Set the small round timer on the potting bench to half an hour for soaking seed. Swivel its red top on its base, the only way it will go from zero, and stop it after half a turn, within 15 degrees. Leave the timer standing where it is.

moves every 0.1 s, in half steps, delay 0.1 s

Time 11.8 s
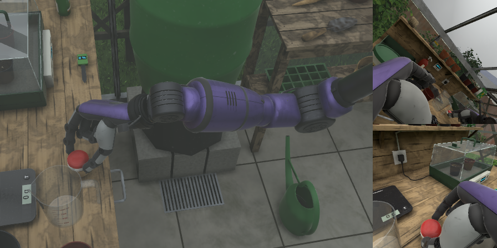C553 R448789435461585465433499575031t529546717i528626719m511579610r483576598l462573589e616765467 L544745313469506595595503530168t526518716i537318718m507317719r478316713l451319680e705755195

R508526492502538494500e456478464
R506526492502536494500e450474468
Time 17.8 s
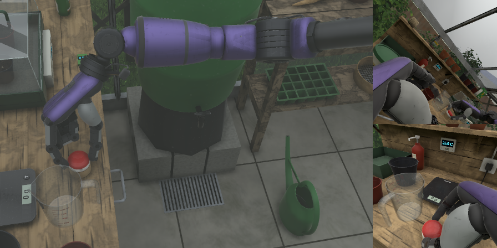C553 R447789435518586453406500465030t528545718i526625719m511575616r483571604l463571594e586726496 L544745313469506595595503530168t526518716i537318718m507317719r478316713l451319680e706756195

R504522502t502534490m500501496r499501496l500501496
Rm500502497r499502497l500501497
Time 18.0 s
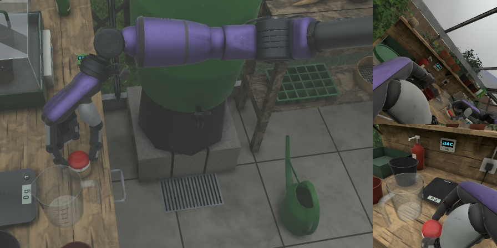C553 R447789435517586453406499465030t528545718i527625719m511575613r483571601l462572592e586726496 L544745313469506595595503531168t526518716i537318718m507317719r478316713l451319680e706756195

hold
Rm500502498r500503499l500501499
R504524502
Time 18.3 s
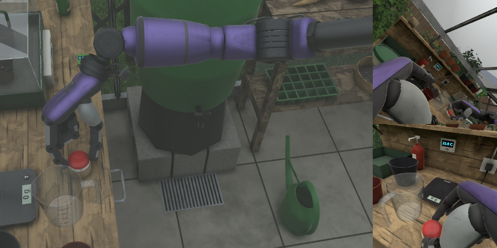C553 R446789435517586453406499465031t528544718i527625719m511578611r482573599l461573589e586726496 L544745313469506595595503530168t526518716i537318718m507317719r478316713l451319680e705756195

R504526502r499502499
R506528502502506500500
R508528502502514500500
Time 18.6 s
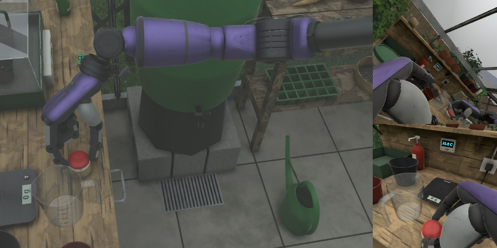C553 R446789435517586453406499465031t529544718i527624719m511579610r483575598l461573589e586726496 L544745313469506595595503530168t526518716i537318718m507317719r478316713l451319680e705756195

R510528504502522498500
R510530504500528498500e518520502
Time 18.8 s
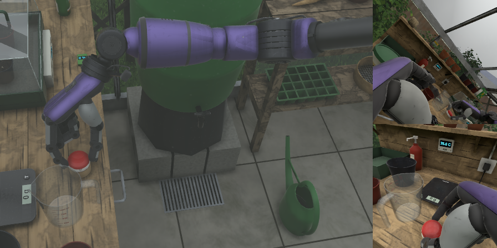C553 R446789435515587452405499469032t529544718i527624719m511579610r482575598l461573589e588728498 L544745313469506595595503530168t526518716i537318718m507317719r478316713l451319680e705755195

R512530504500532498500
R512530504500534498500
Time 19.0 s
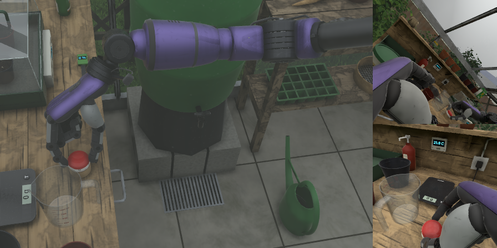C553 R446789435510587451402499478032t529544717i527624719m511579610r482575598l461573589e593731502 L544745313470505595595503530168t526518716i537318718m507317719r478316713l451319680e705755195

R514530502500536498500
R514530502500536496500
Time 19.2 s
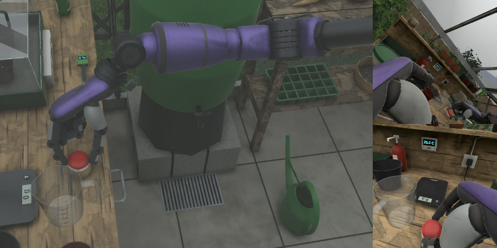C553 R447789435501586450400498495031t530544717i527624719m511579610r482575598l461573589e601735507 L544745313470505595595503530168t526518716i537318718m507317719r478316713l451319680e705755195

R514530500500536496500
R512530500502534496500
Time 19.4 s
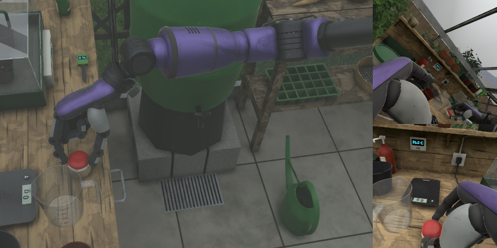C553 R447789435496586450400498506031t530544717i527625719m511579610r482575598l461573589e603737508 L544745313470505595595503530168t526518716i537318718m507317719r478316713l451319680e705755195

R514530498502534496500
R514530498502534496500
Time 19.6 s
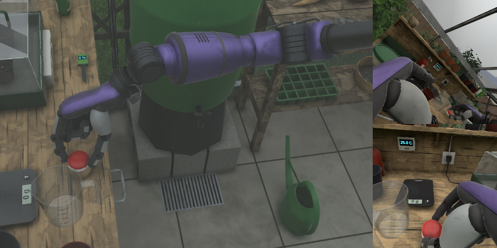C553 R447789435487586451403498522031t530544717i527625719m511579610r482575598l461573589e608742507 L544745313470505595595503530168t526518716i537318718m507317719r478316713l451319680e705755195

R514530498502536494500
R512530498502536494500
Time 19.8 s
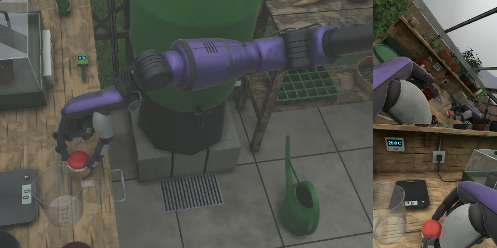C553 R447789435482586452405498532031t530545717i527625719m511579610r482575598l461573589e609744505 L544745313470505595595503530168t526518716i537318718m507317719r478316713l451319680e705755195

R512530496502534494500
R512530496502534494500
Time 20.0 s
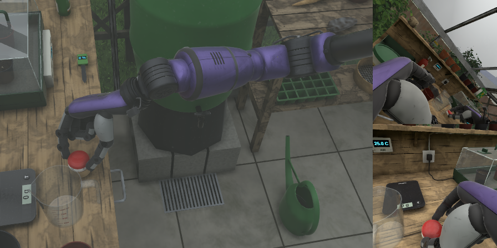C553 R447789435475586455411498545031t530544717i527625719m511579610r482575598l461573589e611748501 L544745313470505595595503530168t526518716i537318718m507317719r478316713l451319680e705755195

R512530494502536494500
R512530494502538494500e479522422
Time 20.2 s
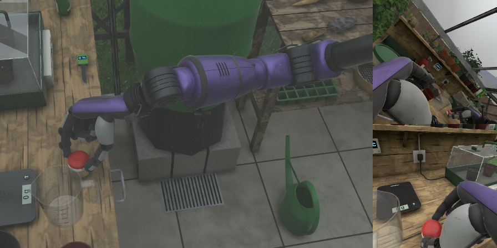C553 R448789435470585458417498556031t530544717i527625719m511579610r482575598l461573589e612752496 L544745313470506595595503530168t526518716i537318718m507317719r478316713l451319680e705755195

R512530494502538494500
R512530494502536494500
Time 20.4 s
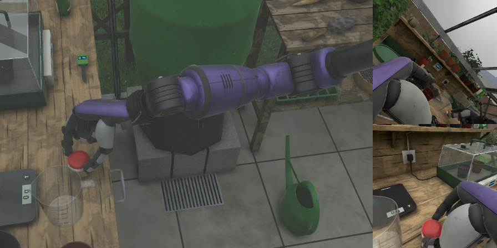C553 R448790434462585464428498570031t530544717i527625719m511579610r482575598l461573589e612756487 L544745313469506595595503530168t526518716i537318718m507317719r478316713l451319680e705755195

R512530492500536492500
R510530492500536492500
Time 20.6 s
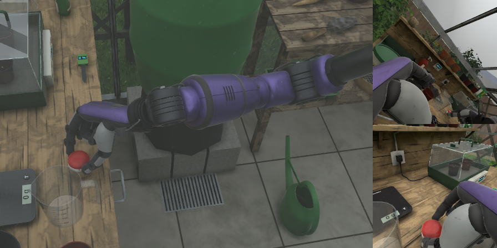C553 R448790434459585467436498576031t530545717i527625719m511579610r482575598l461573589e611757483 L544745313469506595595503530168t526518716i537318718m507317719r478316713l451319680e705755195

R510530492500538494500
R512530490502538494500
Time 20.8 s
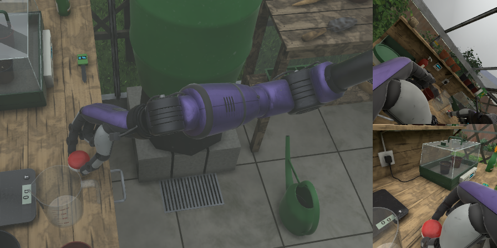C553 R448790434455585472446499584031t530545717i527625719m511579610r482575598l461573589e610758476 L544745313469506595595503530168t526518716i537318718m507317719r478316713l451319680e705755195

R510530492500532494500
R510530492500524492500e462484438
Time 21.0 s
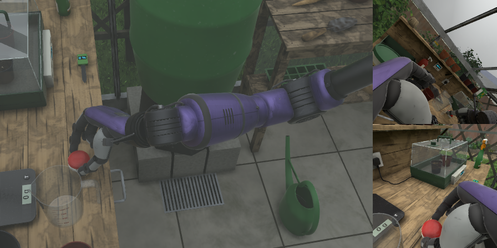C553 R448790434451585481461499592031t530545717i527625719m511579610r482575598l461573589e607759466 L544745313469506595595503531168t526518716i537318718m507317719r478316713l451319680e706756195

R510530494500516492500e468482458
R508530498e476486472
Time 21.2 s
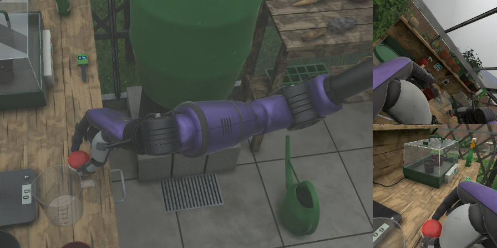C553 R448790434450585484467499594031t530545717i527625719m511579610r482575598l461573589e606758464 L544745313469506595595503530168t526518716i537318718m507317719r478316713l451319680e705756195

hold
hold
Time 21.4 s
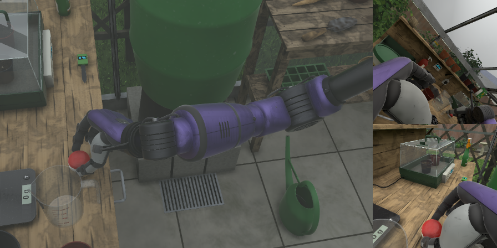C553 R448790434450586486470498595031t530545717i527625719m511579610r482575598l461573589e605758462 L544745313469506595595503531168t526518716i537318718m507317719r478316713l451319680e706755195

R508522498
R506514498
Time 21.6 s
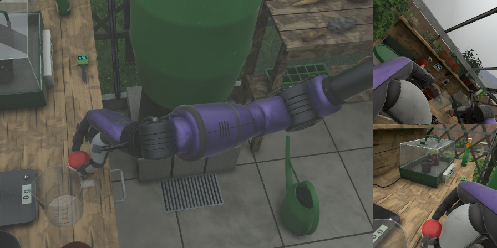C553 R448790434451586486470498595031t530545717i527625719m511579610r482575598l461573589e605758462 L544745313469506595595503530168t526518716i537318718m507317719r478316713l451319680e706755195

R506506498
R506498498t500526494i503475494
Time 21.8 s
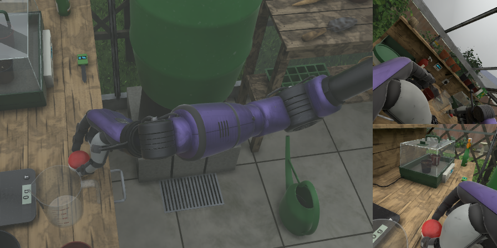C553 R448790434451586486470499595031t530545717i527625719m511579610r482575598l461573589e604757462 L544745313469506595595503531168t526518716i537318718m507317719r478316713l451319680e705756195

Rt500509499i501491499
R504498500498500500500t501500500i500501500l500500501
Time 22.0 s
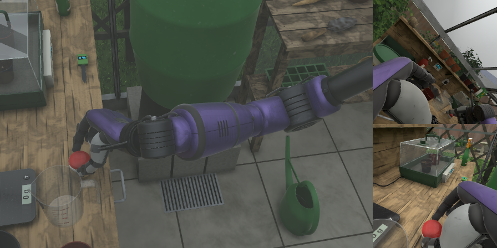C553 R448789433452587485470499595031t529544717i527625719m511579610r482575598l461573589e604757462 L544745313469506595595503530168t526518716i537318718m507317719r478316713l451319680e705756195

Rt501498500i500502500l500500501
R502500500t501498500i500503500l501500500
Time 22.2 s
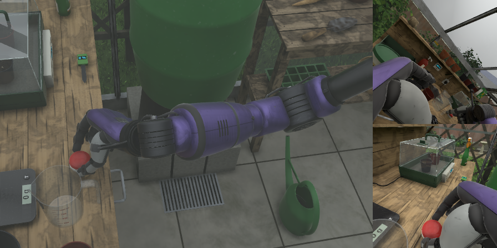C553 R449789433452587485470500595034t529543718i527627720m511579610r482575598l461573589e604757462 L544745313469506595595503530168t526518716i537318718m507317719r478316713l451319680e705756195

Rl501500500
R502496500t500496500i500503500m500500501r500499501
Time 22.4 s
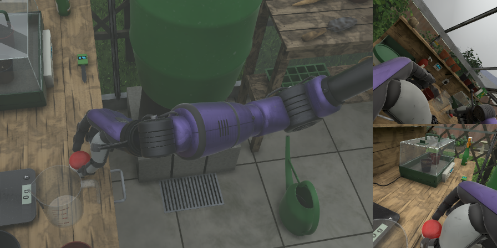C553 R449789433452587485470500595036t530542718i527629720m511579610r482575598l461573589e604757462 L544745313469506595595503530168t526518716i537318718m507317719r478316713l451319680e706756195

R502478500t499485500i500511500m500498509r501497508l500499503
R502456500t498480500i500516500m500497513r501498506l502495506
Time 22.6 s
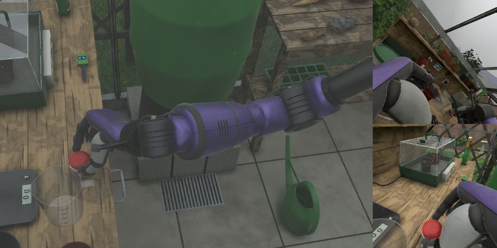C553 R449789433452587485470500595037t530541718i527630720m511579610r482575598l461573589e604757462 L544745313469506595595503530168t526518716i537318718m507317719r478316713l451319680e706756195

R506430502502492502500t497484500i499511500m500497513r501498512l501496510
R512416502506482504500m500500510l500499506e484482528
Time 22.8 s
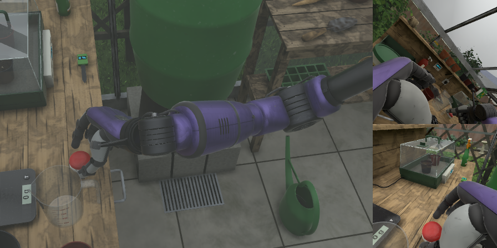C553 R449785433452586485469500595053t529528718i527639720m511576618r483572604l461571593e603757462 L544745313469506595595503530168t526518716i537318718m507317719r478316713l451319680e705755195

R522414504510474508500m500501507r500499508l500500505e494486548
R528422504514472510500l501500503e506490556
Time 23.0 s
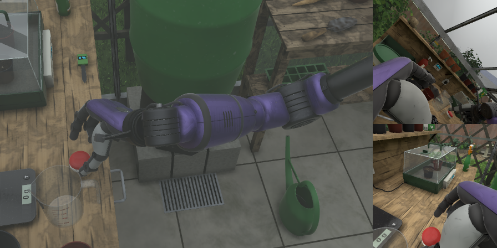C553 R450774433451586484462496592063t527521718i526644720m511576627r483571612l461570599e604756469 L544745313470505595595503530168t526518716i537318718m507317719r478316713l451319680e705755195

R534436502518470510500r499499503l501500503
R536448500522472512500l501500503
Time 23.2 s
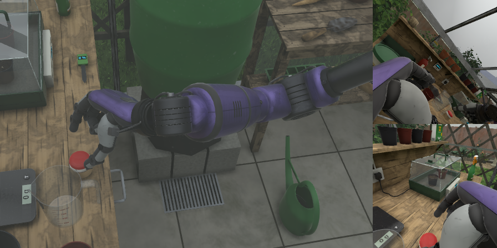C553 R452768433450585483455491589064t526520718i526644720m511576629r483571614l462569601e605756473 L544745313470506595595503530168t526518716i537318718m507317719r478316713l451319680e705755195

R538458502524476512500
R540466502524478512500l501499502
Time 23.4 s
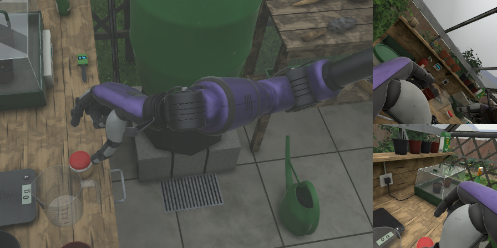C553 R457760433447584486445478581064t526520718i526644720m511576629r482570616l462569603e610756483 L544745313470506595595503530168t526518716i537318718m507317719r478316713l451319680e705755195

R540474500524478514500
R540482498526480514500
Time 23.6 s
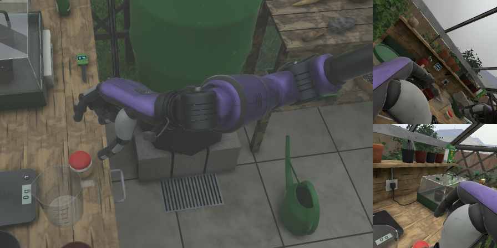C553 R460757434444582490440468574064t526520718i526644720m511576629r482570616l462569604e613756490 L544745313470505595595503530168t526518716i537318718m507317719r478316713l451319680e705755195

R534488500522486510500e514492538
R526496500514490508500
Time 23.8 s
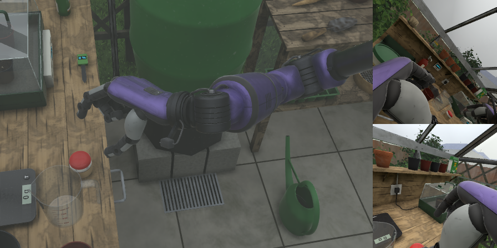C553 R463755434441580494438460568064t526520718i526644720m511576629r482570616l462568604e615756492 L544745313470505595595503530168t526518716i537318718m507317719r478316713l451319680e705755195

R512500500506494504500
R506502500
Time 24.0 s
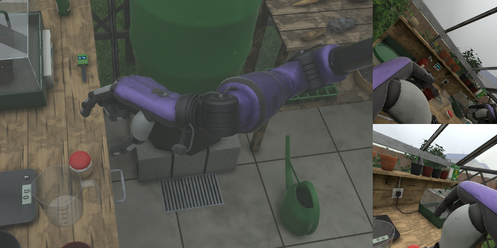C553 R466754434438579496437454563064t526520718i526644720m511576629r482570616l462568604e618755497 L544745313470506595595503530168t526518716i537318718m507317719r478316713l451319680e705755195

hold
hold
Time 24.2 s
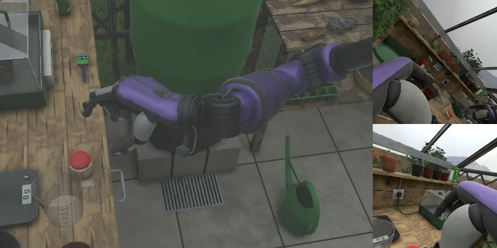C553 R466754434438578496437453562064t526520718i526644720m511576629r482570616l462568604e618755498 L544745313469506595595503530168t526518716i537318718m507317719r478316713l451319680e705755195

hold
hold
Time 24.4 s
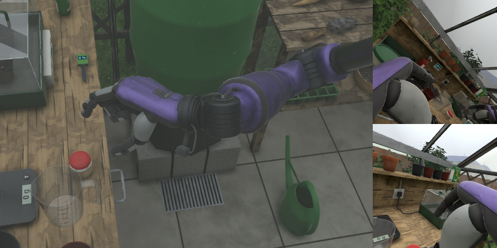C553 R466754434438579496437453562064t526520718i526644720m511576629r482570616l462568604e618755497 L544745313469506595595503530168t526518716i537318718m507317719r478316713l451319680e705755195

R504498502
R504496502
